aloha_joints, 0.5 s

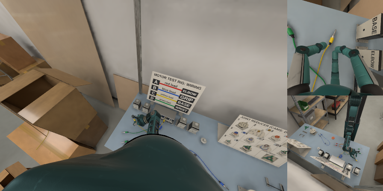R joints -4 8 73 47 -100 23, 418 170 66, 29 48 -83, 86 -52 0, 18, tips 0 -35 152, 7 4 152, -7 4 152. Torso joints 812. Base. Camera 100 21 918, 57 17 -81, 29 -96 0
[-0.068, 0.133, 1.280, 0.821, -1.752, 0.400, 0.12, 0.000, -0.035, 0.152, 0.007, 0.004, 0.152, -0.007, 0.004, 0.152, 0.812, 0.000, 0.000, 0.000]

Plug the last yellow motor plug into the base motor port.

[-0.112, 0.197, 1.117, 0.818, -1.670, 0.342, 0.10, 0.000, -0.035, 0.152, 0.005, 0.003, 0.151, -0.006, 0.003, 0.152, 0.812, 0.000, 0.000, 0.000]
